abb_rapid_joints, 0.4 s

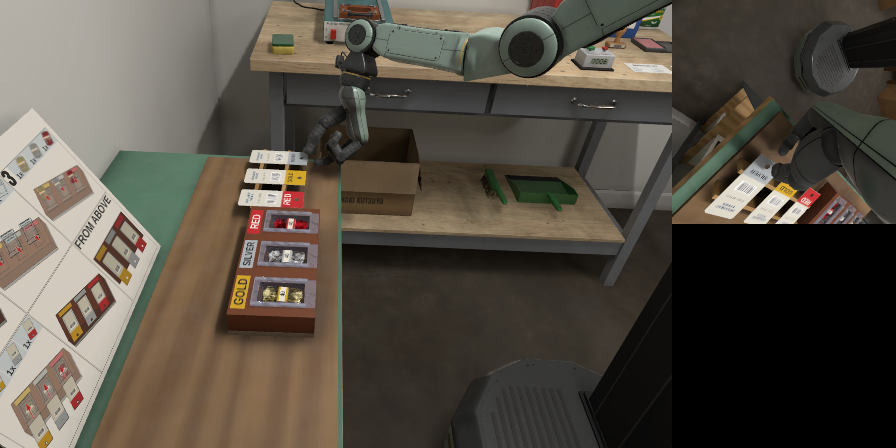R joints 34 40 45 25 -88 136, 692 -261 52, 73 37 -57, -66 14 -74, 6, tips 19 38 148, 21 74 150, 8 52 90, -13 48 80. Torso joints 743. Base. Camera 635 721 613, 0 -80 -61, -100 -4 5
MoveAbsJ [33.5,40.0,44.6,24.9,-88.3,135.5], vmax, fine, tool0;
g_MoveTo 5.5;
Set_thumb [19.3,38.4,148.5];
Set_index [21.3,73.8,150.5];
Set_middle [8.0,52.3,89.7];
Set_ring [-13.2,48.2,79.9];
Set_torso [743.3];
Set_base [0.0,0.0,0.0];

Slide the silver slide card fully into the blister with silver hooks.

MoveAbsJ [33.5,40.6,43.2,24.9,-87.6,135.2], vmax, fine, tool0;
g_MoveTo 5.4;
Set_thumb [19.1,38.4,148.4];
Set_index [21.3,74.0,150.5];
Set_middle [8.0,52.3,90.0];
Set_ring [-13.2,48.2,80.2];
Set_base [-0.1,0.0,0.0];
